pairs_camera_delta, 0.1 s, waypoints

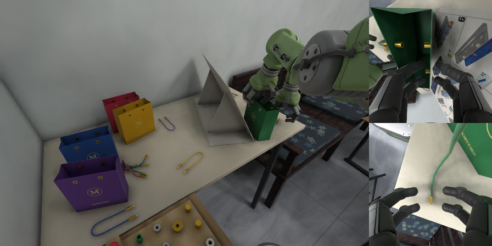R 450 -22 831, 2 81 59, -86 -29 42, 44, tips 18 -30 130, 18 30 130, -18 30 130, -18 -29 131. L 289 -94 742, -4 56 83, -99 11 -12, 17, tips 18 16 147, 18 -17 147, -18 -17 147, -18 16 146. Base. Camera 509, -2 -81 -59

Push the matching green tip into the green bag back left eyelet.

R: position x=+0 y=+0 z=+0 rotation rx=+0.0 ry=-0.1 rz=-0.1 grip=-3 thumb thumb_x=+0 thumb_y=+3 thumb_z=+0 index index_x=+0 index_y=-2 index_z=+0 middle middle_x=+0 middle_y=-2 middle_z=+0 ring ring_x=+0 ring_y=+3 ring_z=-1 | L: position x=+0 y=+0 z=+1 rotation rx=+0.1 ry=+0.1 rz=-0.1 grip=-4 thumb thumb_x=+0 thumb_y=-3 thumb_z=+0 index index_x=+0 index_y=+3 index_z=+0 middle middle_x=+0 middle_y=+3 middle_z=+0 ring ring_x=+0 ring_y=-2 ring_z=+0
